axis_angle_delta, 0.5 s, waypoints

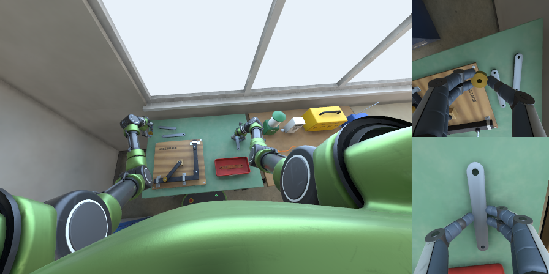R 505 -343 836, 0 -1 -100, -15 -99 1, 19, tips 0 -19 144, 12 17 146, -12 17 146. L 618 298 956, -4 2 -100, 89 -46 -5, 18, tips 0 18 144, 12 -16 145, -12 -18 145. Base. Camera 95 -11 1827, 43 -8 -90, -18 -98 0

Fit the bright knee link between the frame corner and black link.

right position: -0.1 0.0 1.4; rotation: -0.38 0.92 -0.11 0.1; gripper: 0.4; thumb: 0.0 1.9 -0.8; index: 0.0 -1.5 -0.5; middle: 0.0 -1.5 -0.5
left position: 0.0 0.0 0.0; gripper: 0.4; thumb: 0.0 -2.2 -1.0; index: 0.0 1.8 -0.8; middle: 0.0 1.9 -0.8
